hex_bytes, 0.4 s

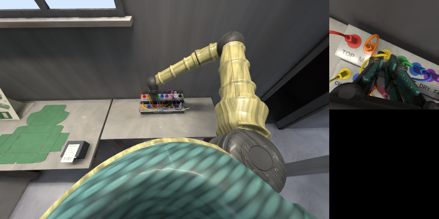R -103 736 676, -8 94 32, 99 3 17, 14. Base. Head -30 54. Camera 847, 0 81 58, 100 0 0

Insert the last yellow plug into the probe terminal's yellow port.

8208007AE803802808FFF800800800800800
